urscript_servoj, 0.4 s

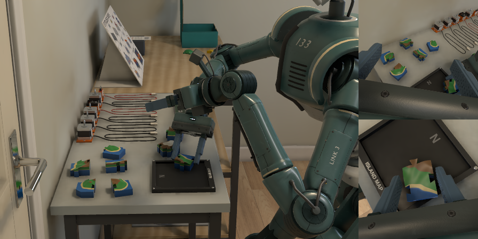R joints 57 47 -80 122 -123 51 8, 397 -38 33, 26 57 -78, 93 -38 3, 55. L joints 27 37 -14 139 -129 72 7, 448 117 248, 70 -60 -39, -68 -73 -10, 110. Torso joints 353. Base. Camera 477 1352 673, -4 -93 -35, -100 4 0
servoj([0.9969, 0.8124, -1.4043, 2.1342, -2.1549, 0.8896, 0.1379]) # right
rq_move(128) # right
servoj([0.4694, 0.6473, -0.2512, 2.4203, -2.2543, 1.2620, 0.1297]) # left
rq_move(0) # left
set_torso([0.353])
set_base([0.000, 0.000, 0.0000])

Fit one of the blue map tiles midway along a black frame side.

rq_move(172) # right
